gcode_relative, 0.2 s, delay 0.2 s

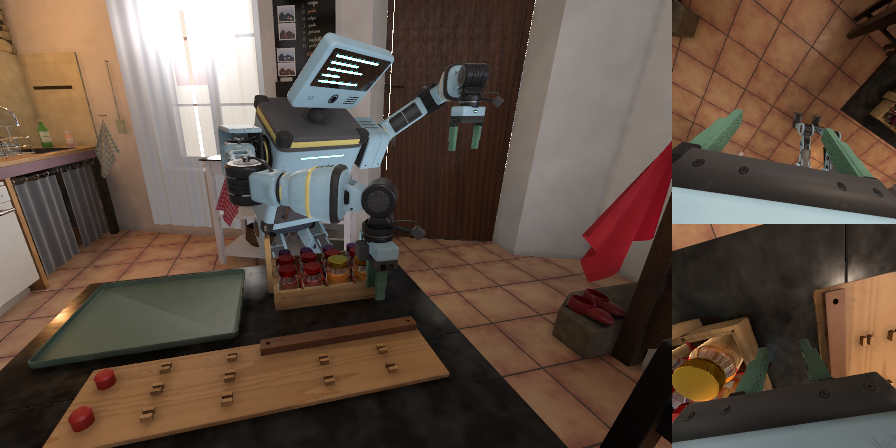R 643 -148 812, 0 -1 -100, 94 -34 0, 44. L 464 368 1080, 0 0 -100, 0 -100 0, 110. Base. Camera 1089 -542 1172, -79 51 -33, 55 84 -1

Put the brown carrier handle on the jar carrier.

M100 (base) 27.8 -24.0 0.0
